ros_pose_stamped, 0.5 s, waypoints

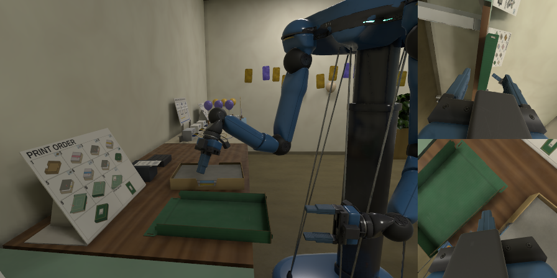R 532 -284 107, 46 12 -88, 26 -97 0, 0. L 390 89 20, 77 -64 0, 0 0 100, 75. Base. Camera 942 463 395, -51 -84 -19, -85 52 -4
right_pose: {position: {x: 0.5321, y: -0.2841, z: 0.1066}, orientation: {x: -0.962, y: -0.127, z: -0.241, w: 0.032}}
right_gripper: {position: 0.0000}
left_pose: {position: {x: 0.3902, y: 0.0889, z: 0.0198}, orientation: {x: 0.640, y: 0.299, z: 0.300, w: 0.641}}
left_gripper: {position: 0.0752}
base: {forward: 0.0000, left: 0.0000, turn_left: 0.000}

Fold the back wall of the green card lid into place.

right_pose: {position: {x: 0.5321, y: -0.2842, z: 0.1063}, orientation: {x: -0.962, y: -0.127, z: -0.241, w: 0.032}}
right_gripper: {position: 0.0001}
left_pose: {position: {x: 0.3902, y: 0.0889, z: 0.0197}, orientation: {x: 0.640, y: 0.299, z: 0.300, w: 0.641}}
base: {forward: 0.0211, left: -0.0607, turn_left: -0.002}
